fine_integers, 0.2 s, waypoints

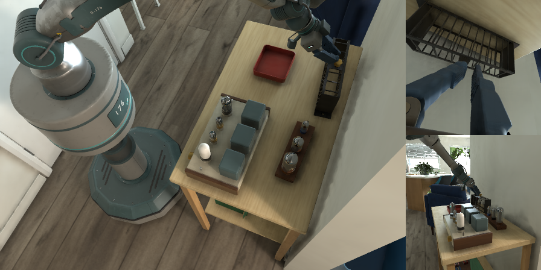R 838 259 126, 67 0 -74, -1 100 0, 15. Camera 687 -519 1038, -20 41 -89, 97 22 -11
83783,25874,12645,-108,24091,-24,1475

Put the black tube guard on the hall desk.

84012,25570,11896,-80,24128,-8,3732
